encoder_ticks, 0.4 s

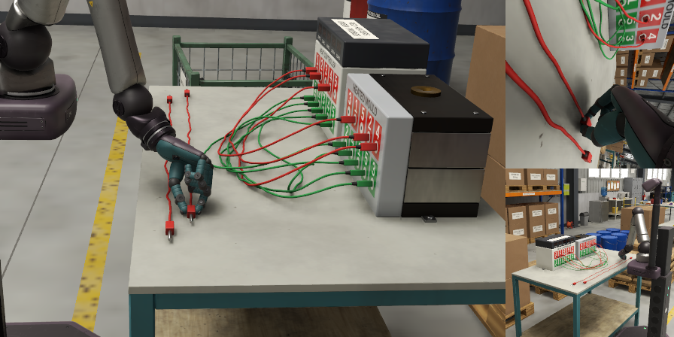R joints 47 40 6 125 5 -39 -64, 409 -340 14, -1 -68 -73, 100 -2 0, 2, tips 15 34 124, 16 57 126, 6 44 67, -10 40 59, -21 40 53. Torso joints 679. Base. Camera 357 -1601 574, 12 93 -36, 99 -11 5
2582,2502,2119,3472,2104,1599,1324,2,15,34,124,16,57,126,6,44,67,-10,40,59,-21,40,53,679,0,0,2048

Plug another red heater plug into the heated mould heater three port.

2573,2422,2128,3487,2075,1670,1313,0,17,53,117,19,39,118,6,44,63,-10,42,56,-21,41,51,679,0,0,2048
